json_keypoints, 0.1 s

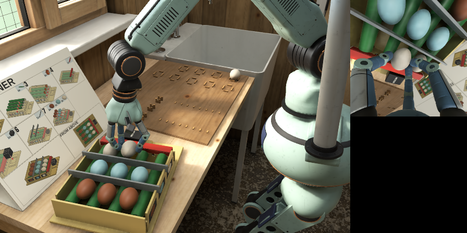R 409 362 97, 11 4 -99, 98 18 12, 30, tips 0 -46 147, 9 6 147, -11 6 148. Base. Camera -12 955 650, 34 -77 -55, -91 -41 0
{"arm": {"points": [395.2, 357.1, 215.7, 384.6, 357.6, 93.6, 433.4, 366.8, 99.6], "thumb": [0.0, -46.0, 147.2], "index": [8.9, 5.7, 147.0], "middle": [-10.7, 6.3, 148.2]}, "base": [0.0, 0.0, 0.000]}

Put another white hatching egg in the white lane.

{"arm": {"points": [395.4, 357.0, 201.2, 391.8, 358.9, 79.9, 426.5, 365.5, 84.2], "thumb": [0.0, -38.9, 146.4], "index": [5.0, 1.3, 144.5], "middle": [-7.5, 2.6, 146.6]}}
